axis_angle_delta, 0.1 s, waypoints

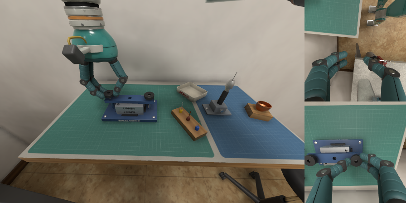R 431 122 76, -2 1 -100, -2 100 1, 19, tips 0 -18 145, 12 18 146, -12 18 146. L 296 338 131, 0 0 -100, -100 -2 0, 38, tips 0 28 145, 12 -27 147, -12 -27 147. Base. Head 0 40. Camera 192 0 240, 76 0 -64, 0 -100 0

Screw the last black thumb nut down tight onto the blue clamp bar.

right position: 0.1 -0.1 -0.1; rotation: -0.02 0.00 -1.00 39.8; gripper: 0.5; thumb: 0.0 1.2 -0.5; index: 0.0 -1.2 -0.4; middle: 0.0 -1.1 -0.4
left position: 0.1 -0.1 0.0; rotation: 0.11 0.06 -0.99 0.4; gripper: 3.9; thumb: 0.0 0.0 0.0; index: 0.0 0.0 0.0; middle: 0.0 0.0 0.0
base: 0.0 0.0 0.0
head: -0.2 -0.2
